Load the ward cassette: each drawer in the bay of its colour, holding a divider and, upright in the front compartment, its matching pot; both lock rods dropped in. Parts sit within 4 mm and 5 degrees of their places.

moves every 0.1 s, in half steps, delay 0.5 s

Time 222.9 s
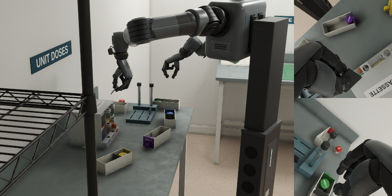C518 R531637778492600500402492519016t517530623i525563624m506563624r487541566e629547809 L461626690444582512419443516000t518455621i525438626m506440623r486457556e494550612

L508496500493500469500
L506506497494500473500t500494498i500504499
L501512499497500481500
L500514500498500491500
L500508500499500496500
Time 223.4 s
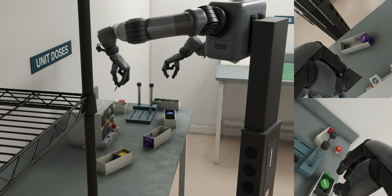C518 R531637778492600500402492519016t517530623i525563624m506563624r487541566e629547809 L463621690478597505404477519000t518455621i525438626m506440623r486457556e490551620

hold
L501500499t501493497i500505499m500504498
hold
L504498499499498501500
L512494495499494501500
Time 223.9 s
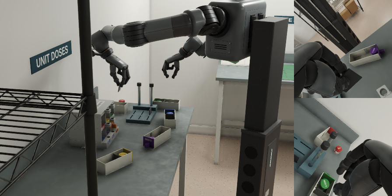C518 R531637778492600500402492519016t517530623i525563624m506563624r487541566e629547809 L465622690499600501402499520000t517454621i525438626m506439623r486457556e488555627

L522490488500486500500
L535492479500478500500
L549498471500474500500
L559502467500470500500e527464435
L565506465501466499500
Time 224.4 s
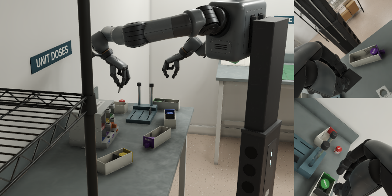C518 R531637778492600500402492519016t517530623i525563624m506563624r487541566e629547809 L465623690500600501402499519000t517454621i525439626m506440623r486457556e488555627

L565510465501464499500
L565516465500464500500
L564522466500466500500
L561528466501466499500
L558534469501464499500
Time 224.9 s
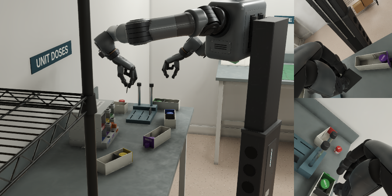C518 R531637778492600500402492519016t517530623i525563624m506563624r487541566e629547809 L476622684499600500400499499000t517454621i525439626m506440623r486457556e493550614

L554542470500464500500
L549550474500464500500
L542556478501466499500
L533562480501466499500
L528566483500466500500
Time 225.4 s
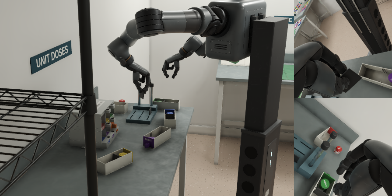C518 R531637778492600500402492519016t517530623i525563624m506563624r487541566e629547809 L492627675498600501406498467000t517454621i525439626m506440623r486457556e503539599

L522570488500464500500
L514568492500466500500
L509562495500470500500
L504554499500476500500
L503544500500484500500
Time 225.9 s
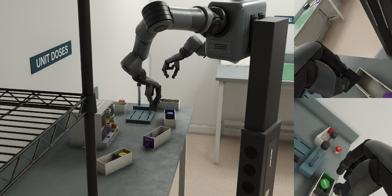C518 R531637778492600500402492519016t517530623i525563624m506563624r487541566e629547809 L505641668498600500422499438000t517454621i525439626m506440623r486457556e509535594

L500530500500492503500
L500516500
L500504500500500500500
hold
L500498500
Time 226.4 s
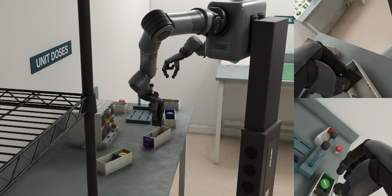C518 R531637778492600500402492519016t517530623i525563624m506563624r487541566e629547809 L508659666499600499443499418000t517454621i525439626m506440623r486457556e509543593

hold
L500500500
L500504500503502500500
L500506500506504500500
L499506501506506500500
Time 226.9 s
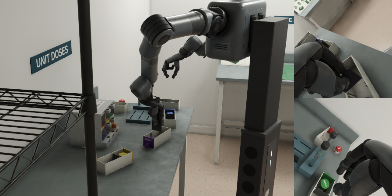C518 R531637778492600500402492519016t517530623i525563624m506563624r487541566e629547809 L508663665499600499446499416000t517454621i525439626m506440623r486457556e508546593

L497506500503506500500
L499506499504506499500
L500506500504506499500
L500508500504506499500
L499506501506506500500e497506503
L497506500506504500500
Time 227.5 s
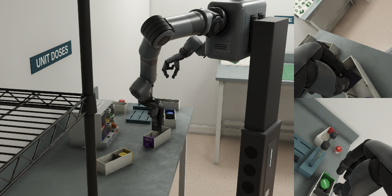C518 R531637778492600500402492519016t517530623i525563624m506563624r487541566e629547809 L508664666498600502443501418000t517454621i525439626m506440623r486457556e508548593

L497506500504504502500
L500508500503506500500
L500508500504506499500
L500512500
L500516500
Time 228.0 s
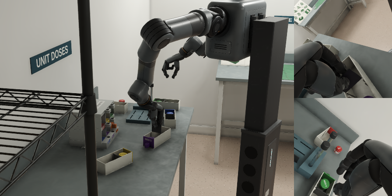C518 R531637778492600500402492519016t517530623i525563624m506563624r487541566e629547809 L508666666499600507439505421000t517454621i525439626m506440623r486457556e508550593

L499518499
L500518500
L501522499
L501522499
L500514500
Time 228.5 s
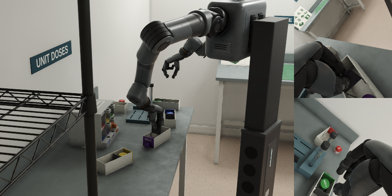C518 R531637778492600500402492519016t517530623i525563624m506563624r487541566e629547809 L507668666500599510435508424000t517454621i525438626m506440623r486457556e508553594

L500504500
hold
hold
L500486500
L499474501
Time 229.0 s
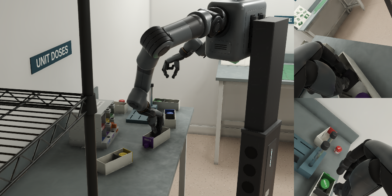C518 R531637778492600500402492519016t517530623i525563624m506563624r487541566e629547809 L507673666500599510436508424000t517454621i525438626m506440623r486457556e508557595

L497468500
L501470499
L499480496501500499500
L496492493506500497500
L493500490509498498500
